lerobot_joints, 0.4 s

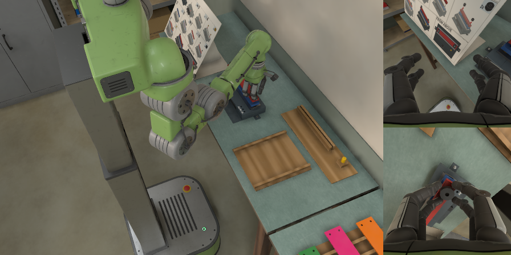R joints -32 -7 84 26 134 128 -49, 469 42 959, 0 0 -100, -82 -57 0, 18, tips 18 -17 147, 18 17 147, -18 17 147, -18 -17 147. L joints -44 -57 9 143 88 118 -41, 254 306 955, 50 61 -62, 77 -64 0, 101, tips 18 59 146, 18 -58 147, -18 -58 146, -18 59 147. Torso joints 767. Base. Camera -43 -822 1999, 16 60 -78, 93 -36 -8
{"right_j1.pos": -31.6, "right_j2.pos": -7.4, "right_j3.pos": 83.9, "right_j4.pos": 25.5, "right_j5.pos": 134.2, "right_j6.pos": 128.0, "right_j7.pos": -48.9, "right_grip.pos": 14, "right_thumb_x.pos": 18.5, "right_thumb_y.pos": -17.3, "right_thumb_z.pos": 147.0, "right_index_x.pos": 18.4, "right_index_y.pos": 16.9, "right_index_z.pos": 146.7, "right_middle_x.pos": -18.4, "right_middle_y.pos": 17.2, "right_middle_z.pos": 146.6, "right_ring_x.pos": -18.4, "right_ring_y.pos": -16.8, "right_ring_z.pos": 146.7, "left_j1.pos": -43.9, "left_j2.pos": -57.2, "left_j3.pos": 8.7, "left_j4.pos": 142.8, "left_j5.pos": 87.9, "left_j6.pos": 118.0, "left_j7.pos": -40.7, "left_grip.pos": 80, "left_thumb_x.pos": 18.4, "left_thumb_y.pos": 58.7, "left_thumb_z.pos": 146.4, "left_index_x.pos": 18.4, "left_index_y.pos": -58.4, "left_index_z.pos": 146.7, "left_middle_x.pos": -18.4, "left_middle_y.pos": -58.4, "left_middle_z.pos": 146.4, "left_ring_x.pos": -18.4, "left_ring_y.pos": 58.8, "left_ring_z.pos": 147.1, "t1.pos": 767.0, "forward.pos": 0.0, "left.pos": 0.0, "turn_left.pos": 0.0}

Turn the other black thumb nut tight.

{"right_j1.pos": -31.5, "right_j2.pos": -8.0, "right_j3.pos": 86.3, "right_j4.pos": 22.8, "right_j5.pos": 135.7, "right_j6.pos": 126.0, "right_j7.pos": -98.4, "right_grip.pos": 14, "right_thumb_x.pos": 18.5, "right_thumb_y.pos": -18.1, "right_thumb_z.pos": 147.2, "right_index_x.pos": 18.4, "right_index_y.pos": 17.2, "right_index_z.pos": 147.1, "right_middle_x.pos": -18.4, "right_middle_y.pos": 17.1, "right_middle_z.pos": 146.6, "right_ring_x.pos": -18.4, "right_ring_y.pos": -16.5, "right_ring_z.pos": 146.6, "left_j1.pos": -43.9, "left_j2.pos": -58.9, "left_j3.pos": 11.5, "left_j4.pos": 141.2, "left_j5.pos": 88.2, "left_j6.pos": 117.6, "left_j7.pos": -40.1, "left_grip.pos": 80, "left_thumb_x.pos": 18.4, "left_thumb_y.pos": 58.3, "left_thumb_z.pos": 146.1, "left_index_x.pos": 18.4, "left_index_y.pos": -58.3, "left_index_z.pos": 146.4, "left_middle_x.pos": -18.4, "left_middle_y.pos": -58.5, "left_middle_z.pos": 146.4, "left_ring_x.pos": -18.4, "left_ring_y.pos": 58.7, "left_ring_z.pos": 147.2, "t1.pos": 767.5, "forward.pos": 0.0, "left.pos": -0.1, "turn_left.pos": 0.0}
